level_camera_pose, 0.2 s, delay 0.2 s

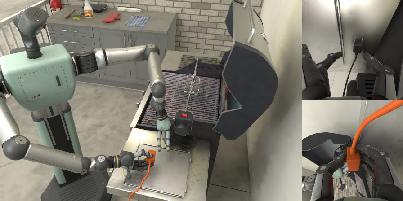R -13 963 783, 96 16 24, -15 99 -5, 24, tips 0 -20 144, 23 18 146, 0 22 147, -23 21 146. L 91 997 957, 26 96 -7, 28 0 96, 51, tips 0 35 145, 23 -103 129, 0 -33 146, -23 -100 131. Camera 1056, 0 61 79, 100 1 0
R497741446596516524485599495024t500500500i500500500m500500500r500500500 L523749489526596493528500596051t500500500i500500500m500500500r500500500

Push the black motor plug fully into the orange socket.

R497741446596516524484599494010t500515495i500493498m500485494r500488496 L526759492526596493524500597031t500490499i500503502m500514498r500499499
